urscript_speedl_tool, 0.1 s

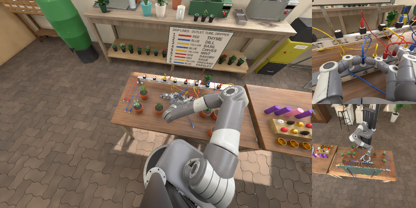R 220 787 529, 44 29 85, 87 8 -48, 5, tips 0 -18 160, 30 95 176, 0 11 160, -30 94 176. Base. Head 35 61. Camera 858, 0 87 49, 100 0 0

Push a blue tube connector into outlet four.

speedl(in_tool([-0.021, -0.007, 0.002, 0.00, 0.00, 0.00]), a=5)
rq_move(255)
set_thumb([0.000, 0.000, 0.000])
set_index([0.000, 0.000, 0.000])
set_middle([0.000, 0.000, 0.000])
set_ring([0.000, 0.000, 0.000])
set_base([0.000, 0.000, 0.00])
set_head([0.00, 0.00])
